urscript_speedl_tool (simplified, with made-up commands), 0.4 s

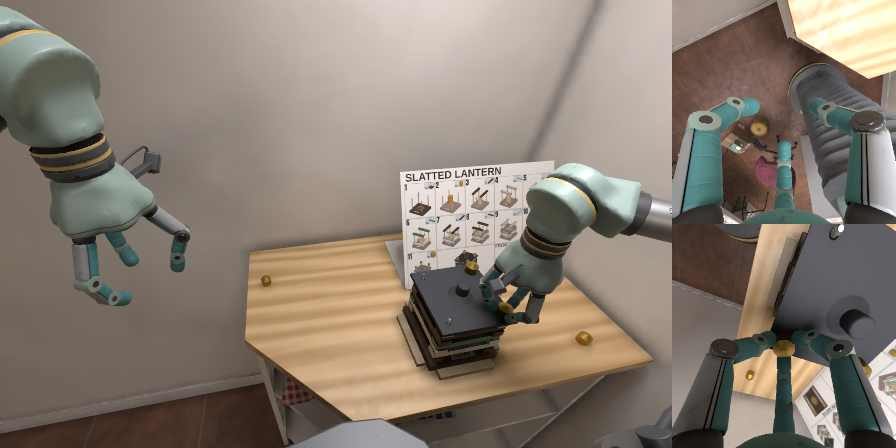R 313 452 334, 0 100 0, -5 0 100, 21, tips 0 -19 147, 16 9 147, -16 9 147. L -257 288 271, 0 100 0, 93 0 36, 63, tips 0 40 147, 35 -20 147, -35 -20 147. Base. Camera 604, 0 61 79, 100 0 0

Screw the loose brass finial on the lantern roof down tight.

right: speedl(in_tool([0.001, -0.001, 0.001, 0.01, 0.00, 0.97]), a=5)
right: rq_move(248)
right: set_thumb([0.000, 0.025, -0.013])
right: set_index([-0.028, -0.015, -0.018])
right: set_middle([0.028, -0.017, -0.020])
left: speedl(in_tool([0.000, 0.000, 0.000, 0.00, 0.00, 0.00]), a=5)
left: rq_move(141)
left: set_thumb([0.000, 0.000, 0.000])
left: set_index([0.000, 0.000, 0.000])
left: set_middle([0.000, 0.000, 0.000])
set_base([0.000, 0.000, 0.000])
